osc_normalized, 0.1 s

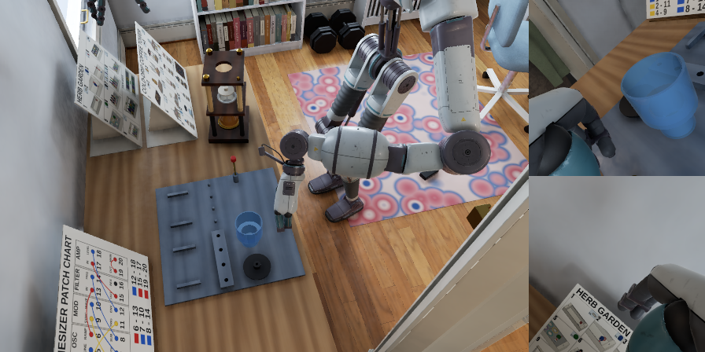R 817 -218 463, 0 0 -100, 100 0 0, 119, tips 21 -14 152, 30 130 154, 6 130 155. L 569 437 65, 1 3 -100, -49 -87 -3, 16, tips 24 -33 133, 25 -85 135, 9 -55 93. Base. Camera 881 1011 1162, -24 -55 -80, -91 41 -1

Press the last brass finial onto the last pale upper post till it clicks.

[0.000, 0.000, 0.000, 0.000, 0.000, 0.000, -1.00, 0.000, 0.000, 0.000, 0.000, 0.000, 0.000, 0.000, 0.000, 0.000, 0.003, 0.001, -0.004, 0.000, 0.000, 0.000, 0.72, 0.000, 0.000, 0.000, 0.000, 0.000, 0.000, 0.000, 0.000, 0.000, 0.000, 0.000, 0.000]
